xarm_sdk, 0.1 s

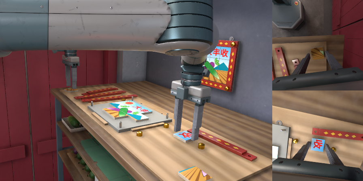R 690 -208 30, 0 0 -100, 13 -99 0, 68. L 473 533 42, 0 0 -100, -18 98 0, 68. Base. Camera 190 -777 350, 46 86 -24, 89 -46 4
right.set_servo_cartesian([689.6, -208.3, 30.0, -179.9, -0.2, 7.7])
right.set_gripper_position(451)
left.set_servo_cartesian([472.7, 533.4, 41.6, 179.9, 0.1, -169.5])
left.set_gripper_position(451)
base.move(0.0, 0.0, 0.0)

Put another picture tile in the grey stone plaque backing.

right.set_servo_cartesian([689.6, -208.4, 24.1, -179.9, -0.2, 7.7])
left.set_servo_cartesian([472.8, 533.5, 41.5, 179.9, 0.1, -169.5])
